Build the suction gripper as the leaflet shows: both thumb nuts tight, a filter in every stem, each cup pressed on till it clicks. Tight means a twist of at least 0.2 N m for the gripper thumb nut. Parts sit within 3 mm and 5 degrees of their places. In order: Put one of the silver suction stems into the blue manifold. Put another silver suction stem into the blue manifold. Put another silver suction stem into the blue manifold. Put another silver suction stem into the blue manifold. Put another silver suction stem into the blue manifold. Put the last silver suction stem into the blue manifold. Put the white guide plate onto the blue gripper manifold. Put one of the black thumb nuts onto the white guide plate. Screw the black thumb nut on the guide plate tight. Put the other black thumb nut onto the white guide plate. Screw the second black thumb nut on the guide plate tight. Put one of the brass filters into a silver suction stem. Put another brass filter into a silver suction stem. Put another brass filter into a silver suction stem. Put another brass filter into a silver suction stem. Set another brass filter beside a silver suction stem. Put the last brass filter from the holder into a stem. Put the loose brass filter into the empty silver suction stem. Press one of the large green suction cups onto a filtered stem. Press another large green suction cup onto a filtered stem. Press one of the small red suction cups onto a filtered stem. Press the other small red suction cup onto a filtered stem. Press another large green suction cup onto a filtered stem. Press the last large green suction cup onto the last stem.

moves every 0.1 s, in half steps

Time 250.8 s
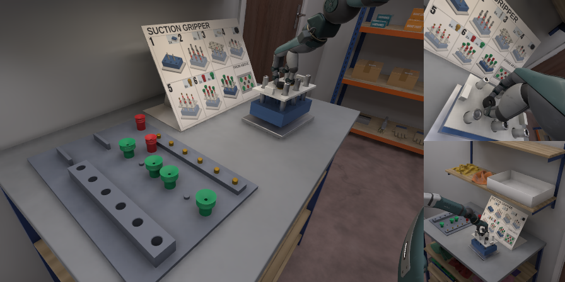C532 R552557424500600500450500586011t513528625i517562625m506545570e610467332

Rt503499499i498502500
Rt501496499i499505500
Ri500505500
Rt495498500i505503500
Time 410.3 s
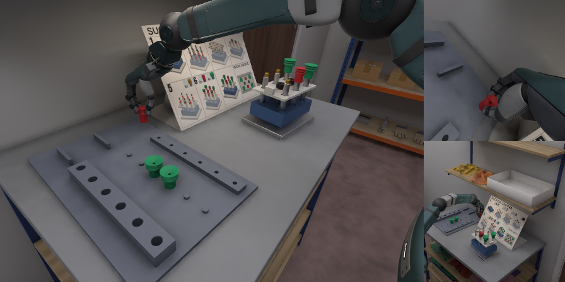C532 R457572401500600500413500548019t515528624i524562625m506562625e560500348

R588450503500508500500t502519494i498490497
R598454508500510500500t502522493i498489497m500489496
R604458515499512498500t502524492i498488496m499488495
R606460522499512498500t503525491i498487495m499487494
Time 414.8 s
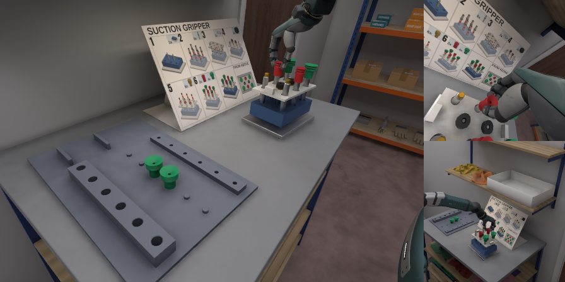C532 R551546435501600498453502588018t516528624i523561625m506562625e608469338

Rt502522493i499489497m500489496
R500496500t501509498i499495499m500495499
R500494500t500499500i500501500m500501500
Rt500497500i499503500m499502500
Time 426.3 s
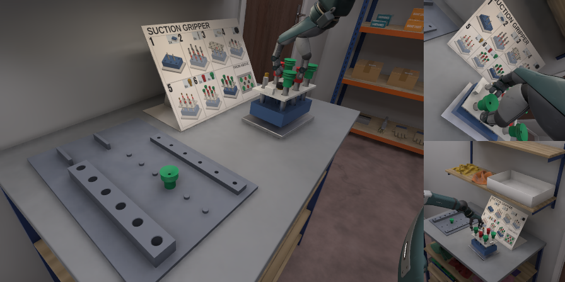C532 R553545412512599505431504572050t515514624i524578625m506579625e616465321

hold
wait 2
R500498500t500501500
R500492500
R500486500
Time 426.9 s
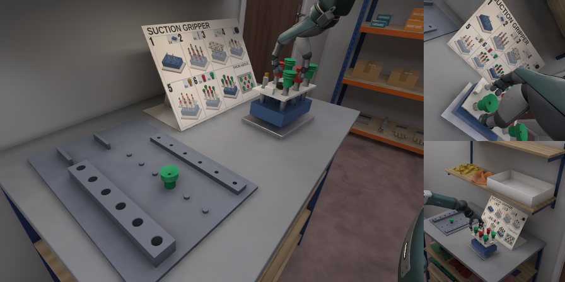C532 R553545412512599505431504572054t515512624i524582625m506581625e616465321

R500476500
R496474495
R487482485500496500500
R474496474498492501500
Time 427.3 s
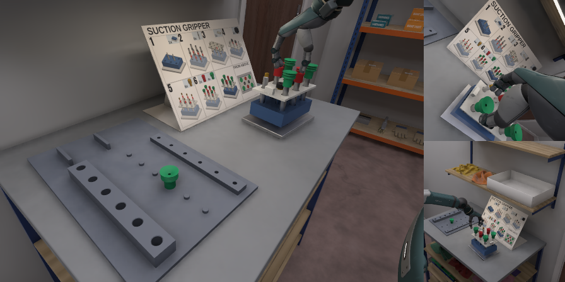C532 R552540411512599506430504572054t515512624i524582625m506582625e617465319

R458510460498488501500
R445522445499484502500
R434530433499482502500
R425532425499480504500
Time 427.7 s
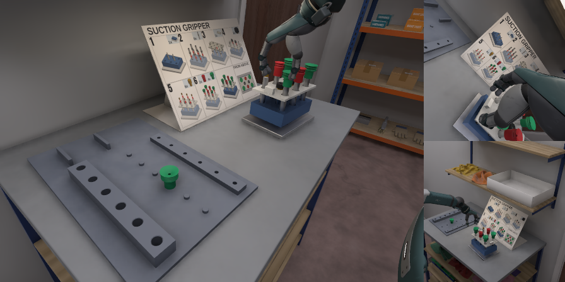C532 R542544401510599506423504564054t515512624i524582625m506582625e617465319

R420534423497480505500
R420534421497480505500
R419534419497482505500
R419532419495482505500
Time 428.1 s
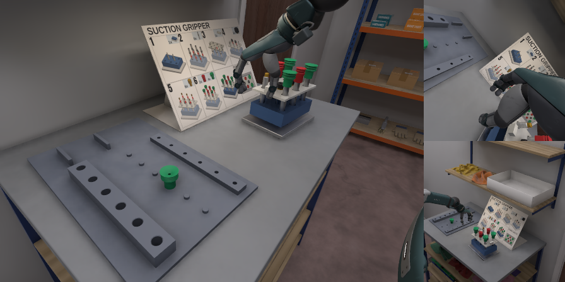C532 R526551386507600506415503552054t515512624i524582625m506582625e614465320

R419532419495482505500
R419532419495484505500
R419534419495484505500
R419534419495484505500
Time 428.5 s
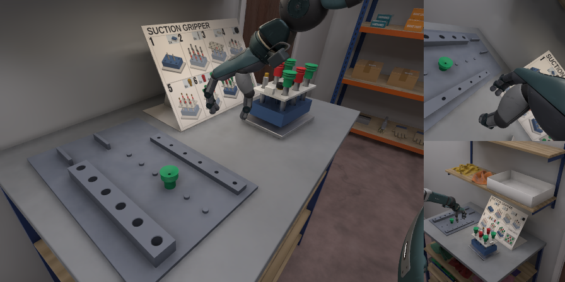C532 R512557372504600504410502543054t515512624i524582625m506582625e606466322

R419534419495484505500
R419532419497484503500
R422530420497484503500
R428528427497486503500
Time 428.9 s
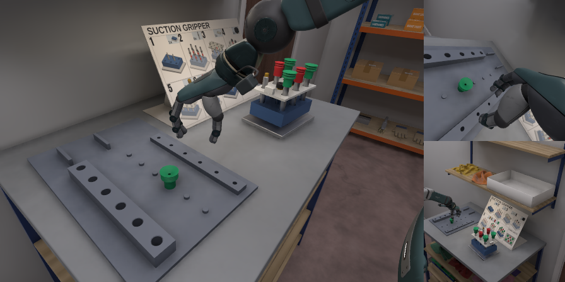C532 R494564355502600501405501531054t515512624i524582625m506582625e595469323

R441526437497488503500
R455524450499490502500
R470520467
R483516482
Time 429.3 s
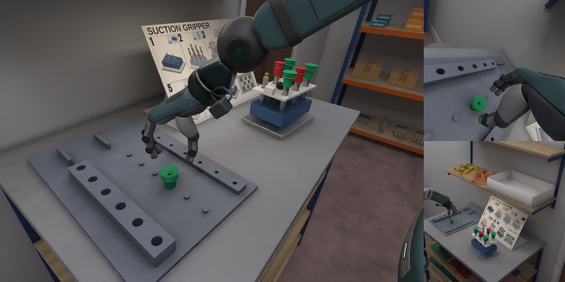C532 R485569345501600500403500524054t515512624i524582625m506582625e587472323

hold
R499502496501500502500
hold
hold
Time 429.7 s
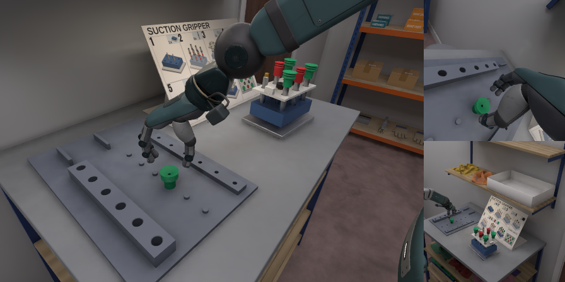C532 R484571344500600500403500524054t515512624i524582625m506582625e586472323

R500510500t500505500i500495500m500495500
R499522498
R499532498t500505500i500495500m500495500
R500536500t500504500i500495500m500495500
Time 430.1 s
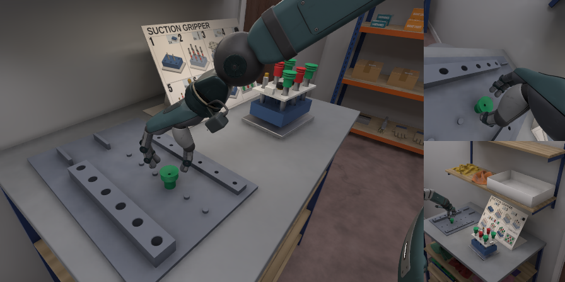C532 R484573344499600500403499524046t515516624i524578625m506577625e584473323

R501532502t500504500i500495500m500495500
R500522500i500495500m500495500
R500510500t500503500i500495500m500495500
Rt500503500i500495500m500495500
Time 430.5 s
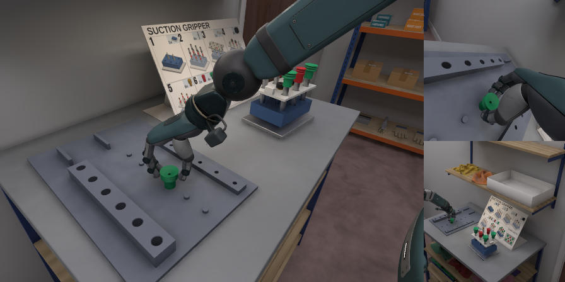C532 R484579344500600500403500524036t515520624i524571625m506571625e582474324

Rt500504500i500495500m500495500
Rt500504500i500495500m500495500
Rt500499500i500499500m500499500
Rt501509498i499496499m500496498
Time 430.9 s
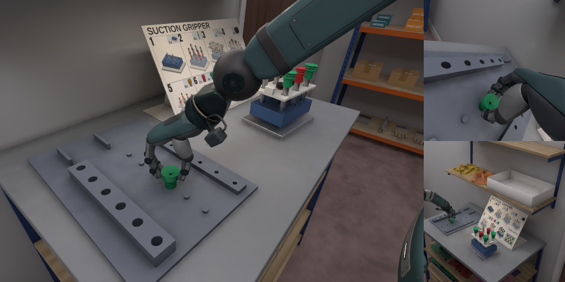C532 R484579344499600500403499524031t515521624i524567626m506567626e582474324

Rt501520495i498492497m500491496
Rt502527492i498488496m500488495
hold
R500492500i498488496m500487495
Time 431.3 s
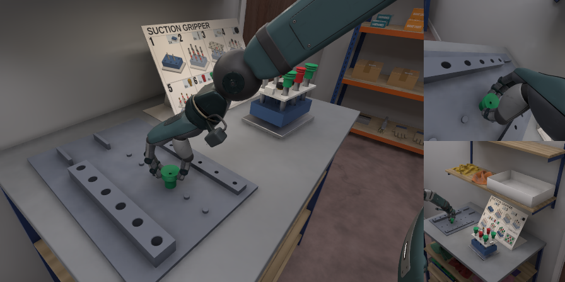C532 R484579344499600500403499524027t516524624i524566625m506567625e582474324

R500484500
R504476505i498488497
R510470512499502498500
R521466530500506500500
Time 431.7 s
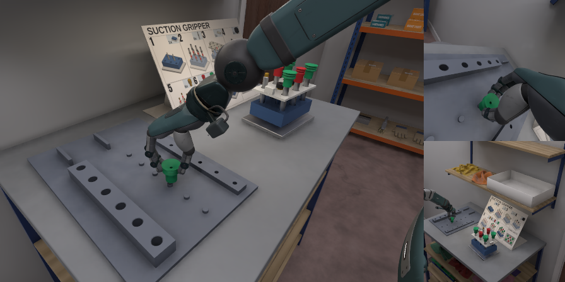C532 R484575345500600500403500524027t516524624i524566625m507567625e585473324

R534466547500512500500
R547466566500516500500
R555466578499518498500
R559464585500520500500
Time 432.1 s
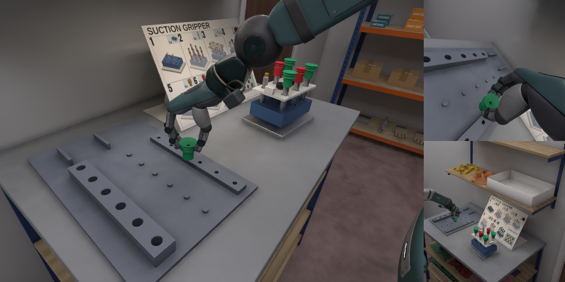C532 R493568357500600500406500534027t516524624i524566625m507567625e593470325

R560464587500522500500
R562462589500522500500
R560460589499522498500
R562460589499522498500
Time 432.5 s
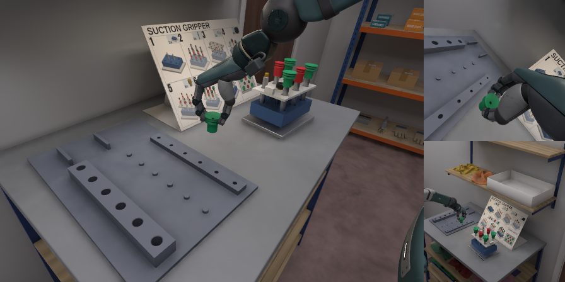C532 R505560374500600500413500549027t516524624i524566625m507567625e601468325

R560460589502522499500
R562458589502522499500
R562458589500522500500
R563460591499524498500
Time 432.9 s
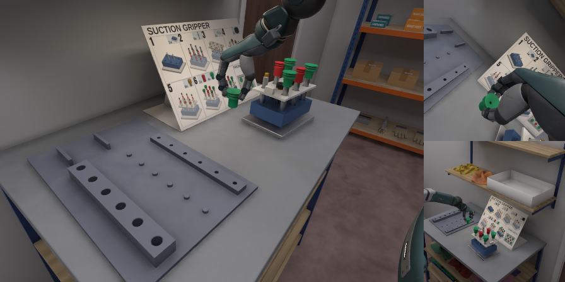C532 R517552391500600500422500562027t516524624i524566625m507567625e607466325

R563460591500522500500
R564462590502522499500
R564462590502522499500
R561468587499520498500
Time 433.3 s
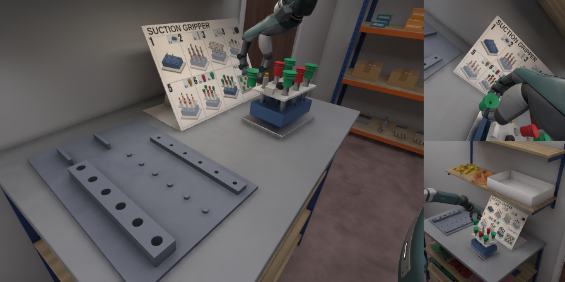C532 R529544408500600500433500574027t516524624i524566625m507567625e609466327

R555472580499518498500
R547478566502516499500
R539484549502512499500
R528492534502508499500
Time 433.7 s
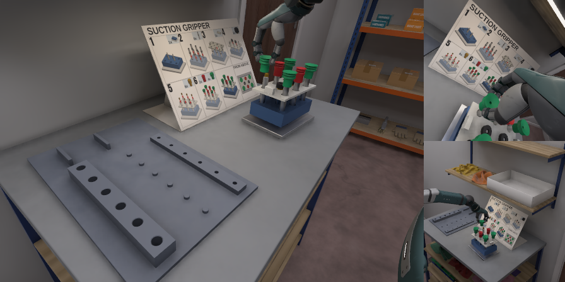C532 R538539421500600500441500581027t516524624i524566625m507567625e609467330

R519496524500506500500
R510498514
hold
hold
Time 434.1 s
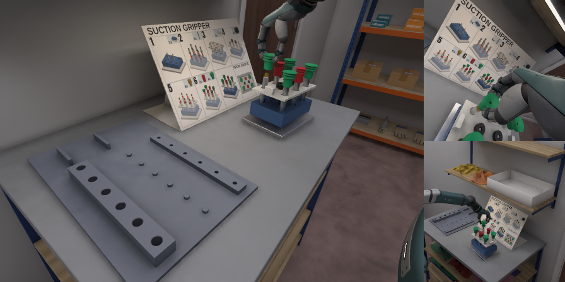C532 R541538424500600500444500583027t516524624i524566625m507567625e609467331

hold
R501510502498502501500
R501518502497506503500
R500524500
R500522500
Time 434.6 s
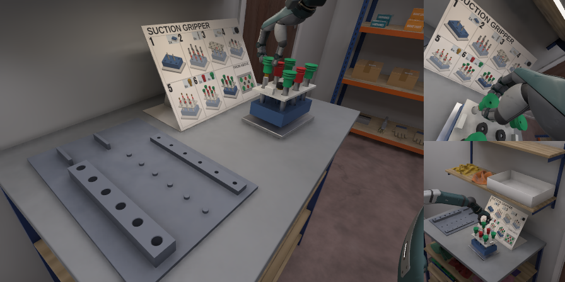C532 R541541424499600498446501584027t516524624i524566625m507567625e608467332

R500522500
R500520500
R500518500
R500518500
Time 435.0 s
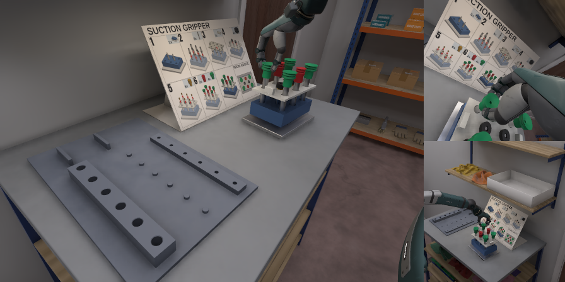C532 R541545425498600499446500584027t516524624i524566625m507567625e608468333

R500520500
hold
R500504500
R500494500
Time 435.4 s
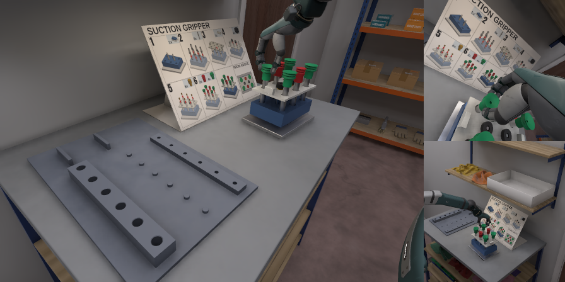C532 R541546425499600499446500584027t516524624i524566625m507567625e608468333

R500492500
hold
Rt500525492i499488496m499487495
hold
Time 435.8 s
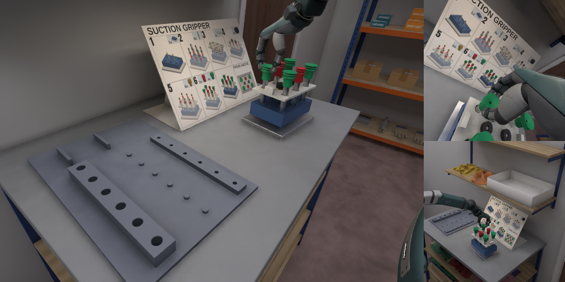C532 R541546425499600498446501584027t516524624i524566625m507567625e608468333

R500500500
hold
hold
hold
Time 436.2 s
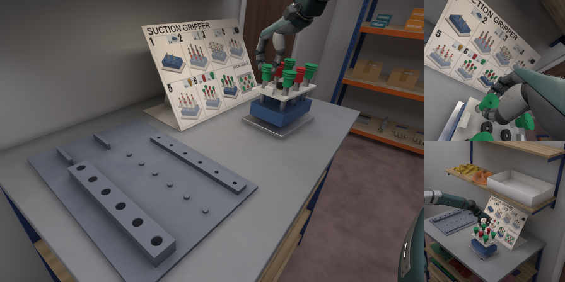C532 R541546425499600499446500584027t514524624i525565625m506567625e608468333

Rt502521494i498491498m499489496
R500496500t501509498i499496499m500495498
R500494500t500499500i500501500m500501500
R500494500t500497500i500502500m500503500
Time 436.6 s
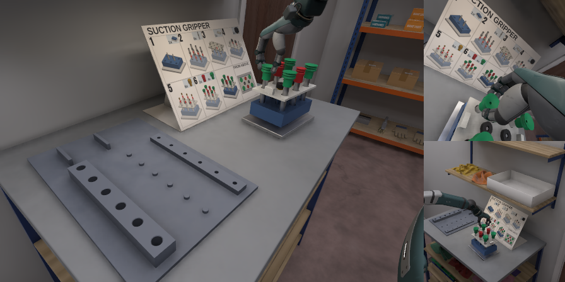C532 R541546425499600498446501584030t515522624i525567625m506568626e608468333

Rt500496500i500504500m500504500
Rt500487500i500516500m500515500
Rt500487500
Rt500492500i499511500m500510500
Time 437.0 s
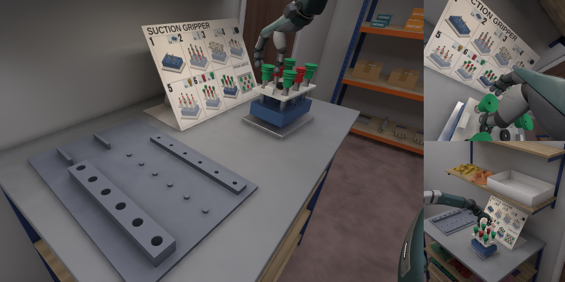C532 R541545425499600499446500584056t515511624i525581625m506582626e608468333

hold
hold
hold
R500496500
R500490500
